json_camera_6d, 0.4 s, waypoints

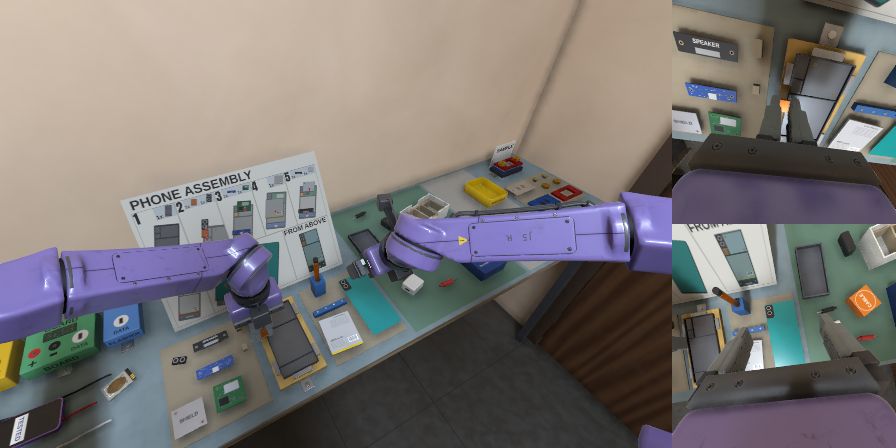R 79 78 660, -19 25 95, 89 -36 27, 94. L -151 218 660, 0 75 66, 88 -31 35, 14. Base. Camera 1449, 0 -75 -67
{"right": {"position": [0.079, 0.078, 0.660], "rotation": [-0.407, -0.900, 0.159, 0.894, -0.356, 0.272], "gripper": 0.094}, "left": {"position": [-0.151, 0.218, 0.660], "rotation": [-0.470, -0.582, 0.664, 0.883, -0.310, 0.353], "gripper": 0.014}, "base": [0.000, 0.000, 0.000]}

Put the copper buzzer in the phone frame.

{"right": {"position": [0.079, 0.078, 0.659], "rotation": [-0.407, -0.900, 0.158, 0.894, -0.356, 0.273], "gripper": 0.094}, "left": {"position": [-0.149, 0.208, 0.686], "rotation": [-0.470, -0.586, 0.661, 0.883, -0.312, 0.351], "gripper": 0.011}, "base": [0.000, 0.000, 0.000]}
